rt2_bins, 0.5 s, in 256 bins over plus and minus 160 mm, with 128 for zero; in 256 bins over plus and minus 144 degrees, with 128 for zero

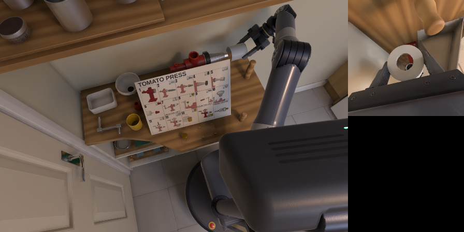R 591 -170 161, -1 70 -71, -100 -1 1, 71. Base. Camera -21 281 974, 41 -4 -91, -25 -97 -7

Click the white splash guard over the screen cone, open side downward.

0 128 159 127 128 128 128 112 128 128 128
